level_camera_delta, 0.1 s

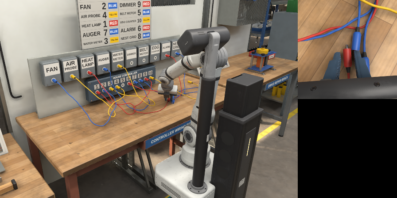R 127 644 1477, 13 83 54, 97 0 -24, 25. Base. Camera 661, 0 40 92, 100 -1 0

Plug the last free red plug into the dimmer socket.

R500500500500500500475 B500500500
